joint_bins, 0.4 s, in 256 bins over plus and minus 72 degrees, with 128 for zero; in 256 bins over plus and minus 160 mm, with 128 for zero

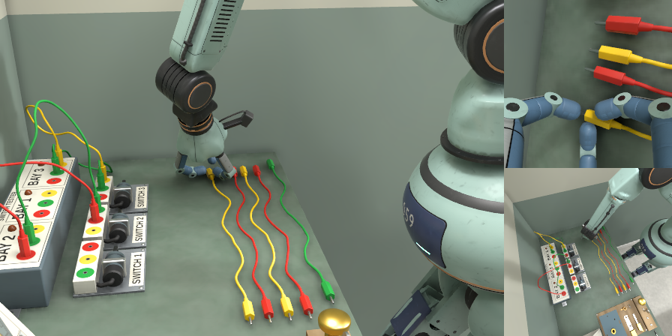R joints 17 42 109 -55 37 -38, 377 -262 9, -18 -49 -85, 29 80 -53, 18, tips 0 -17 131, 15 8 131, -14 8 131. Torso joints 273. Base. Camera 455 749 483, -14 -90 -42, -99 15 0

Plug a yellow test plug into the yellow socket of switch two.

127 125 139 99 117 135 35 128 128 129 129 129 130 127 129 129 128 128 128 128
